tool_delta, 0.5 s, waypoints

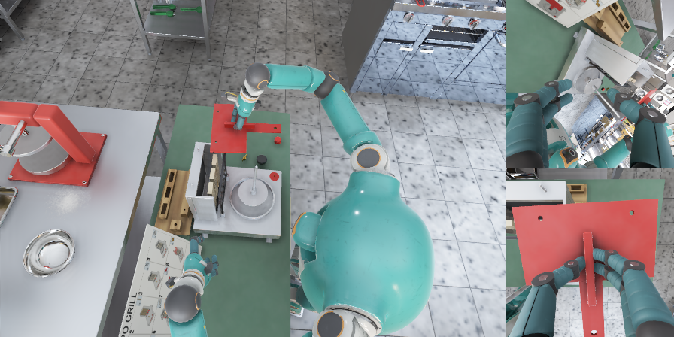R -15 807 623, -26 97 1, 1 -1 100, 5, tips 0 -12 145, 12 10 146, -12 10 146. L -92 840 183, 8 77 63, -41 -55 72, 51, tips 0 34 146, 12 -33 147, -12 -33 147. Base. Camera 1174, 5 88 48, 100 -5 0

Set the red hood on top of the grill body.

R561364491499500502495t500535477i500470482m500470482 L500500499500500500499t500500500i500499500m500500500 B500500500
